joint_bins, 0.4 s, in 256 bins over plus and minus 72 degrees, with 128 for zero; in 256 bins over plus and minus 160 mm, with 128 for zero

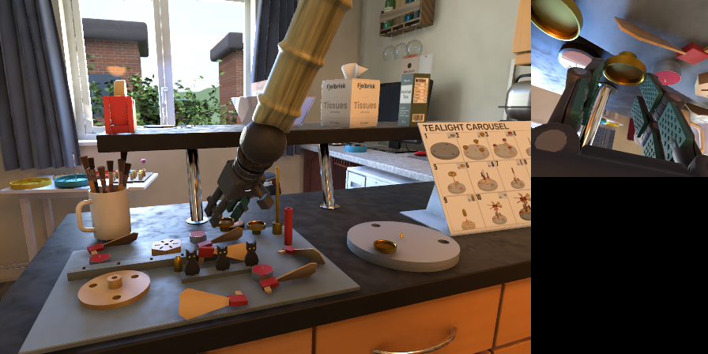R joints 134 21 -8 104 25 16 -28, 834 -505 69, 60 -24 -76, 38 92 1, 44. Torso joints 711. Base. Camera 390 101 311, 47 -86 -21, -88 -48 0

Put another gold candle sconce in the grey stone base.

143 112 116 140 141 118 134 79 128 128 128 128
